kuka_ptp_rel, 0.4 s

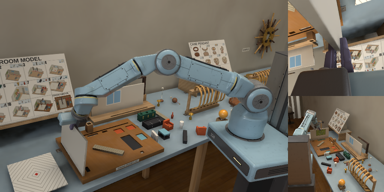R joints 15 67 20 55 -71 61 -102, 785 -168 155, 24 -43 -87, 94 32 10, 7. Torso joints 586. Base. Camera 794 753 702, -29 -87 -40, -96 29 7

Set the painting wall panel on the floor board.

PTP_REL {A1 -3.04, A2 6.55, A3 -1.01, A4 -14.94, A5 1.22, A6 11.30, A7 -13.57}
GRIP(0.4)
